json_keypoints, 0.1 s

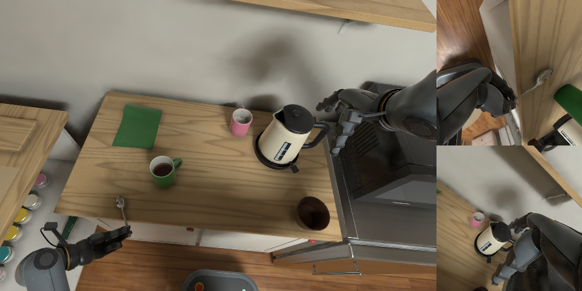R 504 -96 388, 0 0 -100, 100 0 0, 96, tips 17 -13 122, 29 106 123, 6 107 125, -18 107 121. L 303 392 5, 49 -87 0, -9 -5 100, 0, tips 17 -39 123, 24 -52 124, 6 -52 125, -13 -41 59. Camera 194 178 767, 51 -6 -86, 7 -99 11
{"right": {"points": [504.2, -95.1, 508.2, 446.1, -95.6, 388.3, 562.1, -95.8, 388.2], "thumb": [16.8, -12.7, 121.9], "index": [29.1, 106.0, 123.5], "middle": [5.6, 107.0, 124.6], "ring": [-18.0, 106.8, 121.1]}, "left": {"points": [244.1, 496.2, 5.2, 302.3, 391.2, 15.1, 304.0, 392.2, -4.8], "thumb": [16.7, -39.1, 122.9], "index": [24.0, -52.2, 123.5], "middle": [5.6, -51.6, 124.6], "ring": [-13.3, -40.8, 58.7]}}

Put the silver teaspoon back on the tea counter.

{"right": {"points": [504.3, -95.2, 508.0, 446.3, -95.5, 388.0, 562.3, -95.6, 387.9]}, "left": {"points": [244.3, 496.6, 7.8, 302.5, 391.7, 17.8, 304.2, 392.6, -2.1], "thumb": [19.8, -62.3, 112.4], "index": [23.0, -43.8, 119.6], "middle": [5.6, -39.2, 117.8], "ring": [-13.2, -41.3, 57.9]}}
